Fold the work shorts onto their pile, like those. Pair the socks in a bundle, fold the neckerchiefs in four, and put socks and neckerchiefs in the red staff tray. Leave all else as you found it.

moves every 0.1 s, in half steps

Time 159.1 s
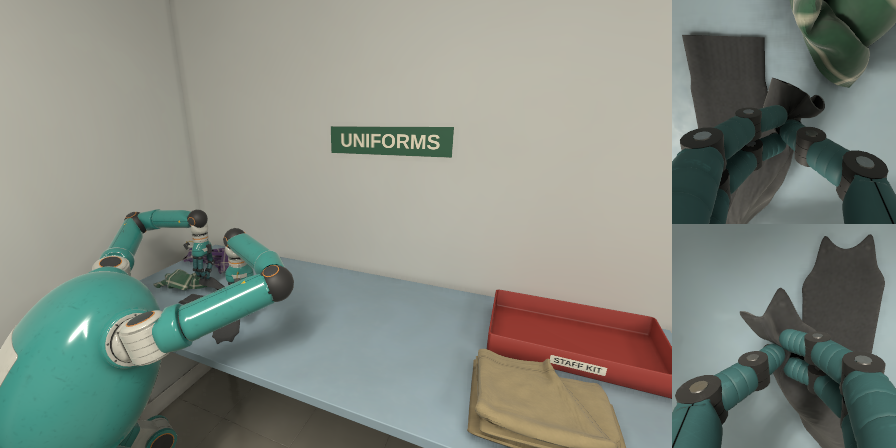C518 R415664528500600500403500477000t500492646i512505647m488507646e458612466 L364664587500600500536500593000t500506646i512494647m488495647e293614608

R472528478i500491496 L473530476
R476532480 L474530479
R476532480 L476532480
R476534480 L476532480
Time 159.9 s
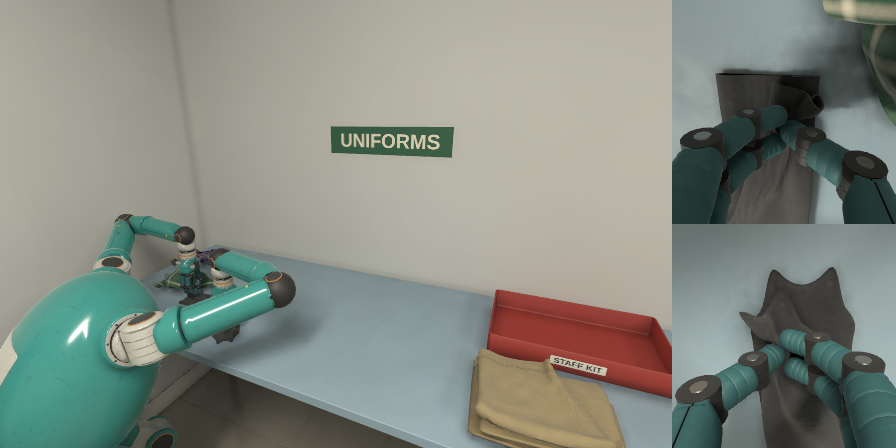C518 R405677519500600500403500477000t500492646i512505647m488507646e459618467 L354677578500600500536500593000t500506646i512494647m488495647e285616606

R490514492 L490514492
hold
R498502499
hold
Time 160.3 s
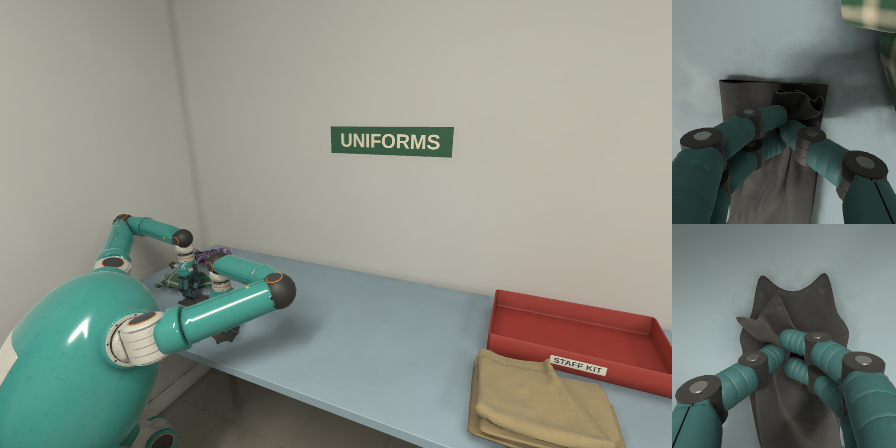C518 R403679518500600500403500477000t500492646i512505647m488507646e459618467 L353679577500600500535500594000t500506646i512494647m488495647e283616605

R500500500
hold
Rt500511494i500492496 Lt500487494i500509496
Rt500502498i500501499m500501499 Lt500495497i500502498m500502498
Rt500483500i500519501m500518501 Lt500511500i500488500m500488500
Rt500471500i500528500m500529500 Lt500522500i500479500m500479500
Rt500470500i500526500m500528500 Lt500524500i500479500m500477500
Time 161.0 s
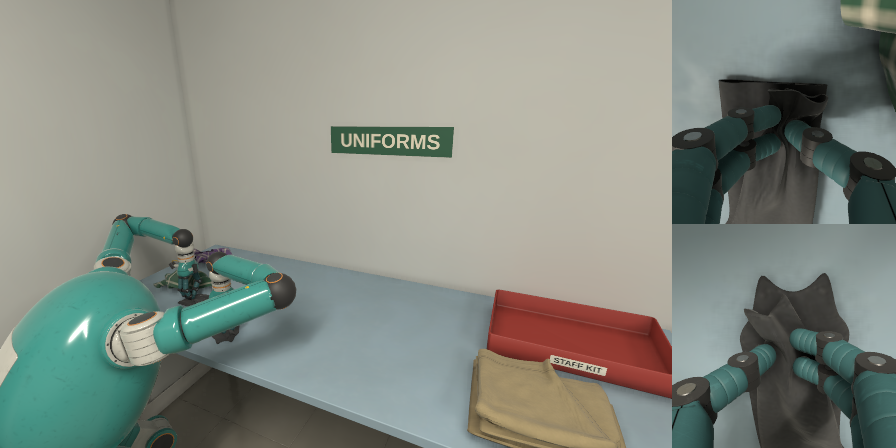C518 R403679518500600500403500477022t500480646i512518647m488519647e459619467 L353679577500600500535500594010t500514646i512486647m488487647e283616605

Rt500481499i500521499m500519499 Lt500516500i500486500m500485500
hold
Rt500498500i500506500m500504500 Lt500501500
hold
